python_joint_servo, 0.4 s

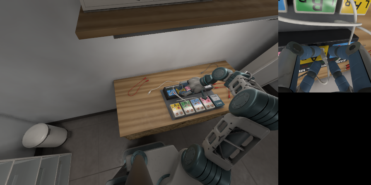R joints -43 -1 40 83 -48 53 -57, 351 525 89, -39 26 -89, -69 56 46, 28, tips 0 -24 157, 24 0 158, 0 24 158, -24 0 158. Torso joints 523. Base. Head 78 60. Camera -46 229 698, 10 49 -87, 98 -21 0
arm.servo_j([-0.754, -0.022, 0.692, 1.456, -0.844, 0.918, -0.989])
arm.gripper.move(0.028)
arm.move_thumb(0.000, -0.024, 0.157)
arm.move_index(0.024, 0.000, 0.158)
arm.move_middle(0.000, 0.024, 0.158)
arm.move_ring(-0.024, 0.000, 0.158)
torso.move(0.523)
base.move(0.000, 0.000, 0.000)
head.move(1.363, 1.048)

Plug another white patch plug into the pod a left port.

arm.servo_j([-0.759, 0.000, 0.662, 1.346, -1.013, 1.008, -0.800])
arm.move_thumb(0.000, -0.024, 0.158)
